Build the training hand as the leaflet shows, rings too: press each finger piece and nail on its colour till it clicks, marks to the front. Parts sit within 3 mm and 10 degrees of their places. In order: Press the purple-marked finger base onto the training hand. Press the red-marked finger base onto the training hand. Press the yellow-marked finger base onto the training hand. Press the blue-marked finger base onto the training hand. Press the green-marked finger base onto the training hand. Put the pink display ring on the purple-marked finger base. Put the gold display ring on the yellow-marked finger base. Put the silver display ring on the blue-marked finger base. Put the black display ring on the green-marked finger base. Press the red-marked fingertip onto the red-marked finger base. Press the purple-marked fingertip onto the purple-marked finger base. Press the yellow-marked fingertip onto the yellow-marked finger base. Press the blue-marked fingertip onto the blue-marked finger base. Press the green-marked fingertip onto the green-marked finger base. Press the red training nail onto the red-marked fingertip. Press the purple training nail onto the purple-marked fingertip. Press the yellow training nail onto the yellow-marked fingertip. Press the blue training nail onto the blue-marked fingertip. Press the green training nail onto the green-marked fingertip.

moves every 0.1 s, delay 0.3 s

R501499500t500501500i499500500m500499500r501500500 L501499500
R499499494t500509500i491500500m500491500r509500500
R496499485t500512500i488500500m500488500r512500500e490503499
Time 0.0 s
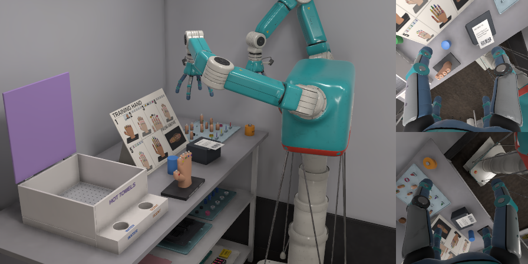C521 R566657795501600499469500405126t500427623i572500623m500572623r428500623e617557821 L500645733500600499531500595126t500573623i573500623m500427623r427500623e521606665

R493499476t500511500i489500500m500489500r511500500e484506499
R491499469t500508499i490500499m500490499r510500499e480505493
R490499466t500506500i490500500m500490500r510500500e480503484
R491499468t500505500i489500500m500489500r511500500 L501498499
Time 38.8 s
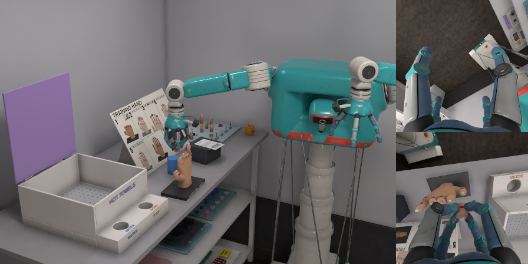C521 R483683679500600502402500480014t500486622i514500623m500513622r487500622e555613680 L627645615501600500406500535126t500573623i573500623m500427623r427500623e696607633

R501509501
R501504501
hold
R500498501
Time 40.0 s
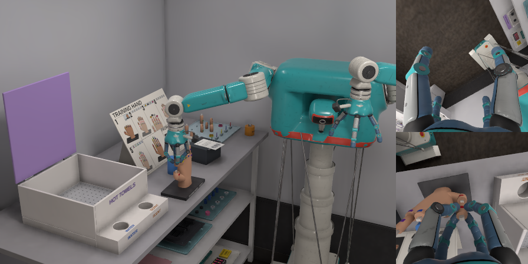C521 R483695679500600501402501483014t500486622i514500623m500513622r487500623e553622679 L627645615501600500406500535126t500573623i573500623m500427623r427500623e696606633

R500503502
R500503501
R500504501
R500504501
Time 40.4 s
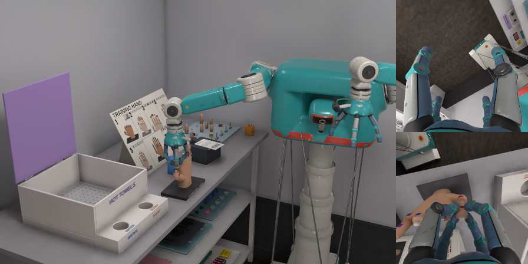C521 R482697679502600500401502488014t500486622i514500623m500513622r487500623e552623679 L627645615501600500406500535126t500573623i573500623m500427623r427500623e696607633

R500504501e500509499
R501504501e502512498
R501504501e502512499
R501504501e500506499
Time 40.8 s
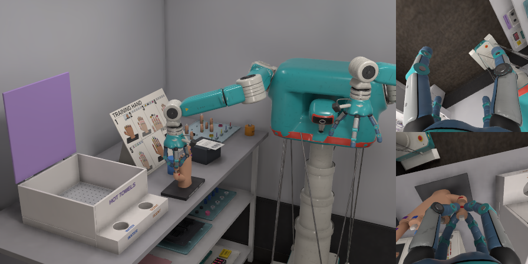C521 R482699679502600500401502488014t500486622i514500623m500513622r487500623e551624679 L627645615501600500406500535126t500573623i573500623m500427623r427500623e696607633

R501504501e498503501
R501503501500501500500
R500504501
R501505501
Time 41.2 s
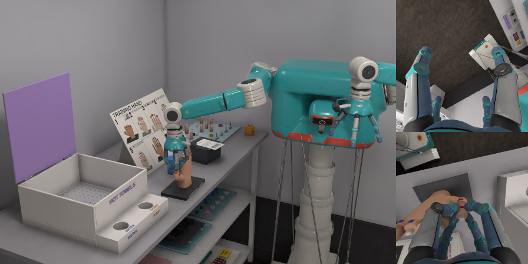C521 R482702679502600500401502488014t500486622i514500622m500513622r487500623e552628678 L627645615501600501406500535126t500573623i573500623m500427623r427500623e696607633

R500507501
R501508501500500499500
R501509501
R500510501
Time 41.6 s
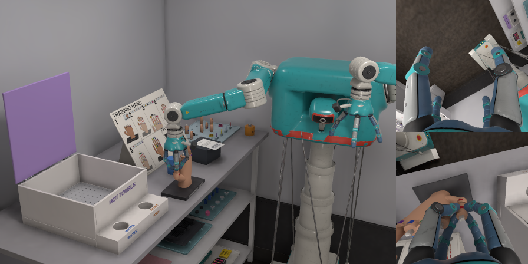C521 R482702679501600500401501488014t500486622i514500622m500513622r486500623e552629678 L628645615500600500406500535126t500573623i573500623m500427623r427500623e696606633

R500512501t500514492m500478486r523500486
R499500500500500500500
R500500501
hold
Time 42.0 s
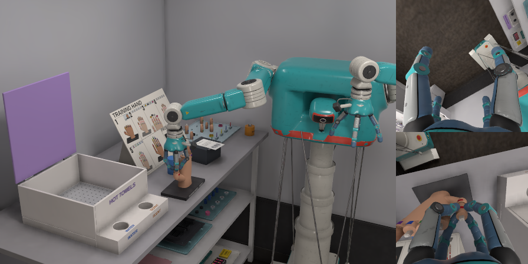C521 R482702679501600500401501488013t500486622i514500622m500513622r487500622e552629678 L628645615500600500406500535126t500573623i573500623m500427623r427500623e696606633

hold
hold
hold
R500497501
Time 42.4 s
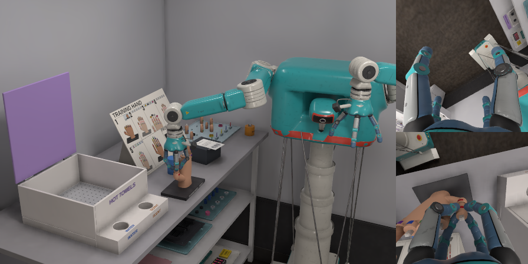C521 R482702679501600500401501488014t500486622i514500622m500513622r487500622e552629678 L627645615501600500406500535126t500573623i573500623m500427623r427500623e696606633

R500494501500501499500
R500494501
hold
hold
R501498501
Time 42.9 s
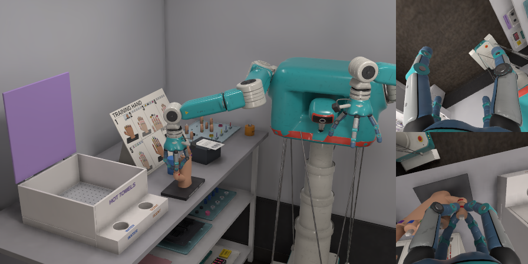C521 R482702679503600500401503489014t500485622i514500622m500513622r487500623e552629678 L627645615501600501406500535126t500573623i573500623m500427623r427500623e696606633

hold
hold
hold
R501498501
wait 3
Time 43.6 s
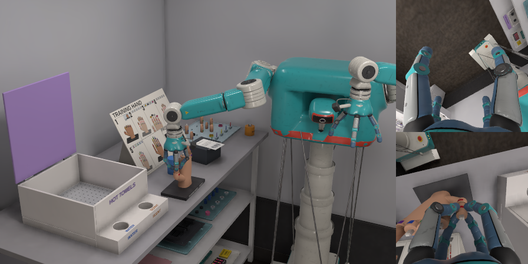C521 R482702679502600500401502489014t500485622i514500622m500513622r487500623e552629678 L627645615501600500406500535126t500573623i573500623m500427623r427500623e696606633

Rt500510495i483500491m500484491r517500491
Rt500503499i495500498m500495498r505500498
Rt500499500i501500500m500501500r499500500
Rt500498500i502500500m500502500r498500500
Rt500498499i502500499m500502499r498500499
R500499501
Rt500499500r499500500
hold
R501497501t500501500
R501488501r499500500
R501479501
R501470501
R500464501t500499500i501500500m500502500r498500500
